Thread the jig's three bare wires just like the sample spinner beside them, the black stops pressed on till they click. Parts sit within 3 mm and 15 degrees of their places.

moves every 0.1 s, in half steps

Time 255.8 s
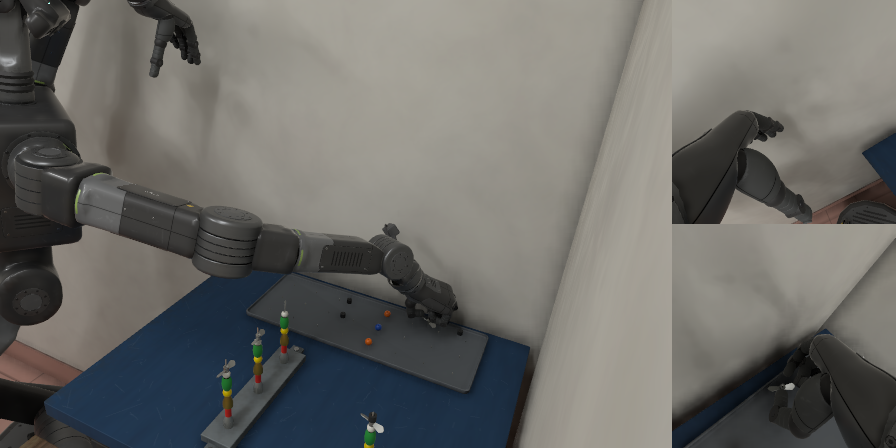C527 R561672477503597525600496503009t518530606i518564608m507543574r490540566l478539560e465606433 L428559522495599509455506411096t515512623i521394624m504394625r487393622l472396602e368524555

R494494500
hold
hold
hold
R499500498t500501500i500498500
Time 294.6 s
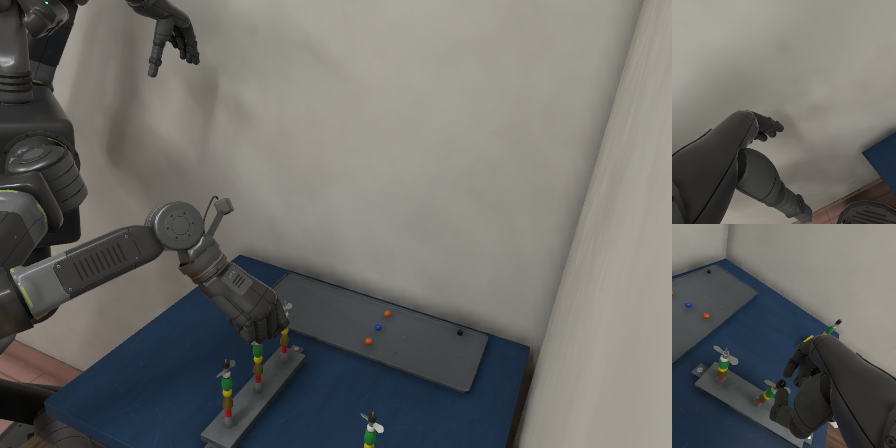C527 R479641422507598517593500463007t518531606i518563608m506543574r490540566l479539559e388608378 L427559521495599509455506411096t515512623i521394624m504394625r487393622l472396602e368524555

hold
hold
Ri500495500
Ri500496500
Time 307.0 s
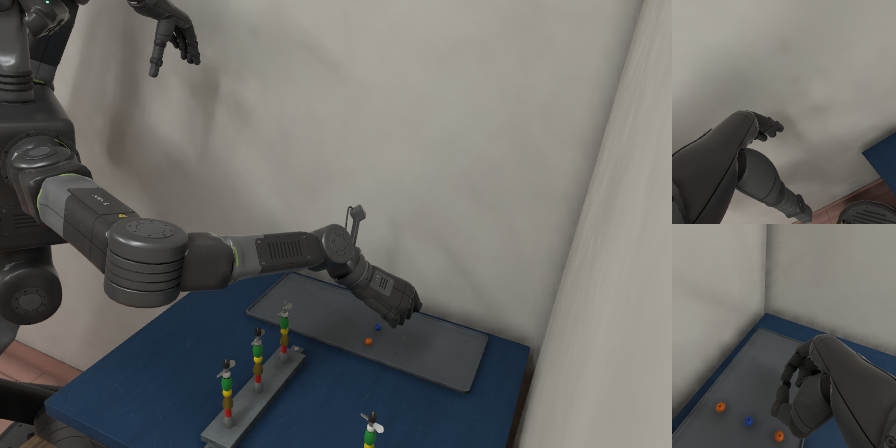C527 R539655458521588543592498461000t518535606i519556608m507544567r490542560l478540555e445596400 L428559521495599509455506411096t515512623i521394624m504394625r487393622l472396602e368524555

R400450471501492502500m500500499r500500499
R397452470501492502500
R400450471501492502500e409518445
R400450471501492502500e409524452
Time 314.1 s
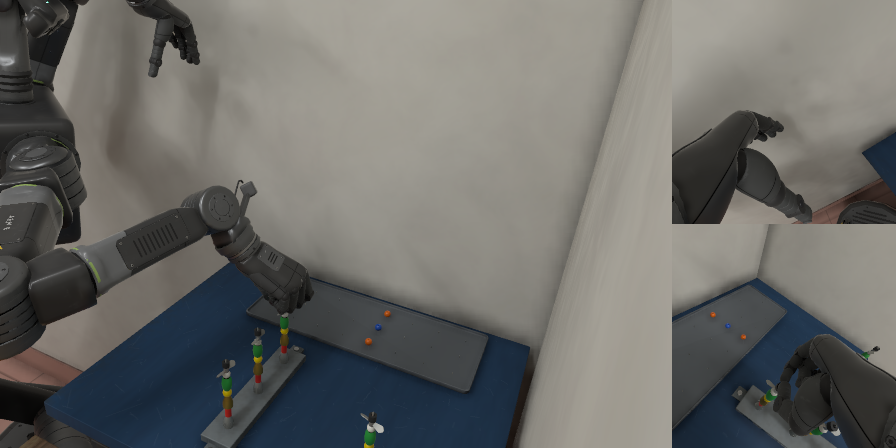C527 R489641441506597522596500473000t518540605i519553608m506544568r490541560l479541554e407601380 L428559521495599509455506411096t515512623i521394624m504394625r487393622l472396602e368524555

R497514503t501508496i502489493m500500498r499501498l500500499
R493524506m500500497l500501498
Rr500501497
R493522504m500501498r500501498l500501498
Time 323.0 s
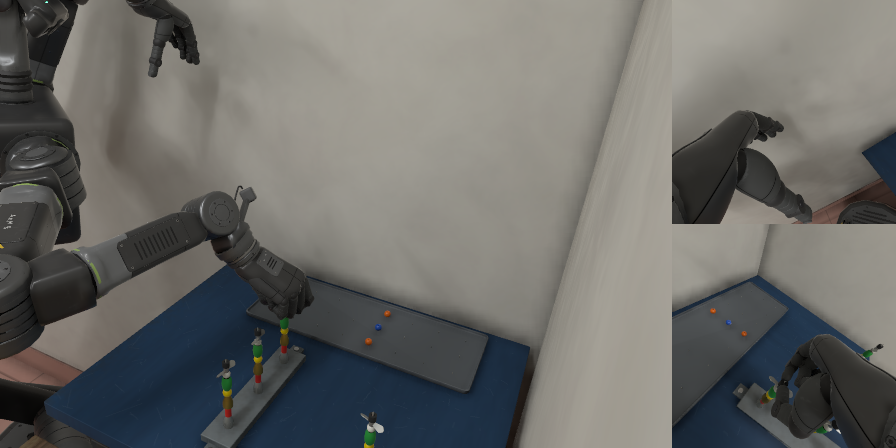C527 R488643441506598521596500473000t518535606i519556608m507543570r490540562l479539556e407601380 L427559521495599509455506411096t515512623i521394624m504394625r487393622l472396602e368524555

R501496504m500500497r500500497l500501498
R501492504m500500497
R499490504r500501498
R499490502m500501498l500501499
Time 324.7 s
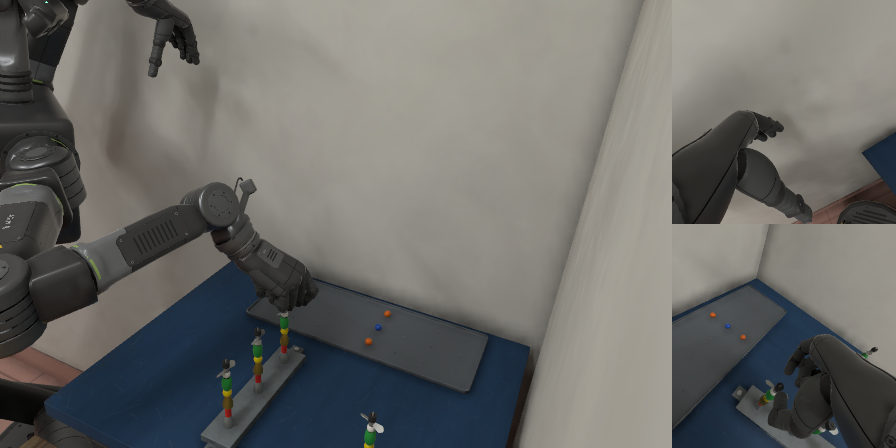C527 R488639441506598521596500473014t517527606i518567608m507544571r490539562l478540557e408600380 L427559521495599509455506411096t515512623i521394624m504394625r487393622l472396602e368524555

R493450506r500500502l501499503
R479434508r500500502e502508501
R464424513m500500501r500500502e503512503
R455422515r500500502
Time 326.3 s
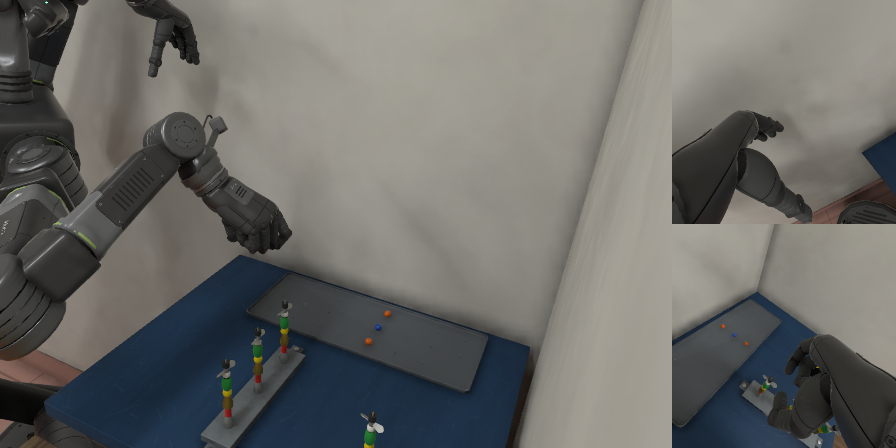C527 R476615444506598521596500473014t517527606i518567608m506544574r490540566l479539559e411601381 L427559521495599509455506411096t515512623i521394624m504394625r487393622l472396602e368524555

done
